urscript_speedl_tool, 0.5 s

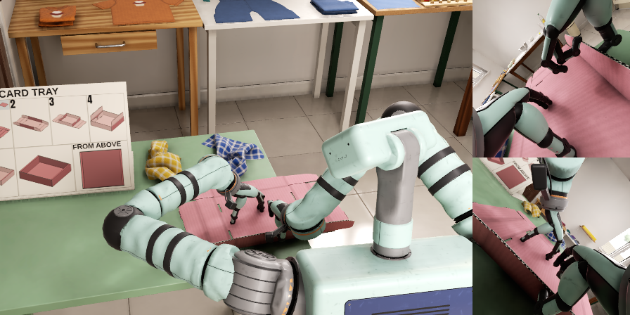R 123 933 1041, -8 96 27, -26 -28 92, 30, tips 13 10 91, 13 68 91, 5 37 63. L 57 959 1116, 1 100 2, -82 2 -57, 78, tips 13 7 104, 17 -84 105, 3 -85 105. Base. Camera 972, 2 57 82, 100 -3 0

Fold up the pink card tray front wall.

speedl(in_tool([-0.003, 0.013, 0.002, 0.00, 0.00, 0.00]), a=5) # right
rq_move(160) # right
set_thumb([0.000, 0.000, 0.000]) # right
set_index([0.000, 0.000, 0.000]) # right
set_middle([0.000, 0.000, 0.000]) # right
speedl(in_tool([0.000, 0.000, 0.000, 0.00, 0.00, 0.00]), a=5) # left
rq_move(14) # left
set_thumb([0.000, -0.002, 0.002]) # left
set_index([0.000, 0.000, 0.000]) # left
set_middle([0.000, 0.000, 0.000]) # left
set_base([0.000, 0.000, 0.000])
